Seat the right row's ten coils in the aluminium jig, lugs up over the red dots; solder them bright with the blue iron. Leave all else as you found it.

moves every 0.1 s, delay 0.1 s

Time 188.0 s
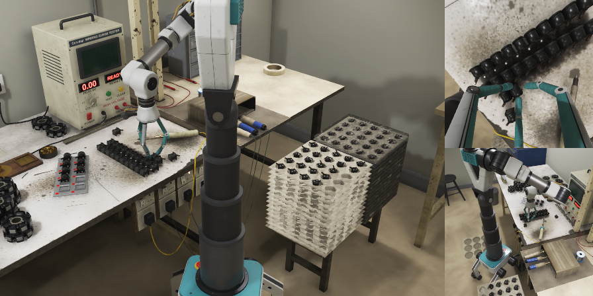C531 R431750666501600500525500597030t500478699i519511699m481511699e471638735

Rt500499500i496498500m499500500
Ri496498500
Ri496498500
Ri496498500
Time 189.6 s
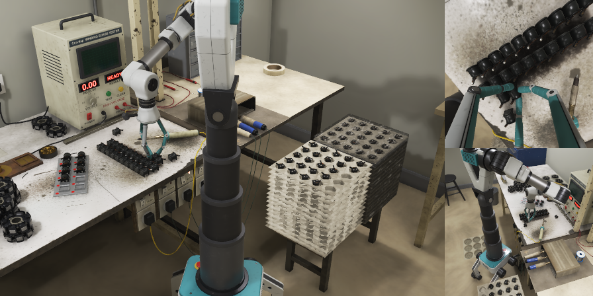C531 R431751667501600500525500597016t500481699i503502698m483510699e472639735

R501488499m510493497
R500477498501502501500t500507498
R494467494501508501500
R487465489502517501500t500508498m510493496
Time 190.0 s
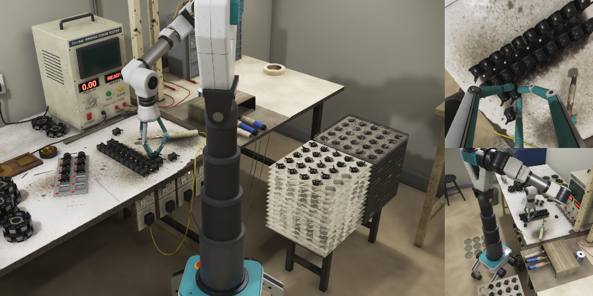C531 R431748667500600500526500597015t500481699i503501698m484510699e472637736

R477474482502528501500i492495496e481504491
R468486477503536501500i491495496m510492496
R464495474504541502500
R462498473504543502500t500509498m511492496
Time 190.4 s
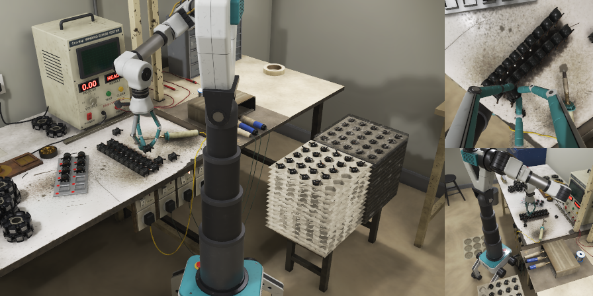C531 R424739662499600502551499586015t500481699i503501698m484510699e466638734

R463499472504543502500
R463499473504543502500t500509497m511491496
R463499472504543502500i490495496
R463499473504544503500t500510497m512491495
